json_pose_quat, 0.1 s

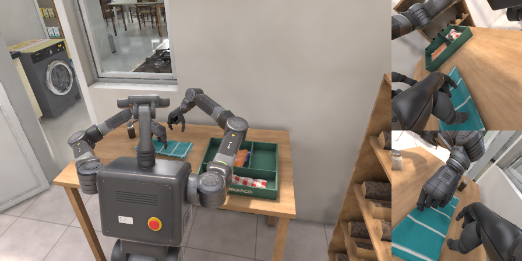R 616 46 853, -7 1 -100, 17 99 -1, 32, tips 15 15 125, 15 79 125, 6 44 74, -10 40 66, -21 39 60. L 518 122 803, 0 0 -100, 17 99 0, 43, tips 15 -7 125, 15 -86 126, 6 -44 74, -10 -40 66, -21 -39 60. Base. Camera -551 -347 1605, 82 21 -53, 20 -98 -6
{"right": {"position": [0.616, 0.046, 0.853], "rotation": [0.037, -0.085, -0.996, 0.000], "gripper": 0.032, "thumb": [0.015, 0.015, 0.125], "index": [0.015, 0.079, 0.125], "middle": [0.006, 0.044, 0.074], "ring": [-0.010, 0.040, 0.066], "little": [-0.021, 0.039, 0.060]}, "left": {"position": [0.518, 0.122, 0.803], "rotation": [0.000, 0.085, 0.996, -0.002], "gripper": 0.043, "thumb": [0.015, -0.007, 0.125], "index": [0.015, -0.086, 0.126], "middle": [0.006, -0.044, 0.074], "ring": [-0.010, -0.040, 0.066], "little": [-0.021, -0.039, 0.060]}, "base": [0.000, 0.000, 0.000]}

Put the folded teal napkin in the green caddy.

{"right": {"position": [0.616, 0.046, 0.852], "thumb": [0.015, 0.014, 0.125]}, "left": {"position": [0.518, 0.122, 0.799], "thumb": [0.015, -0.008, 0.125]}}
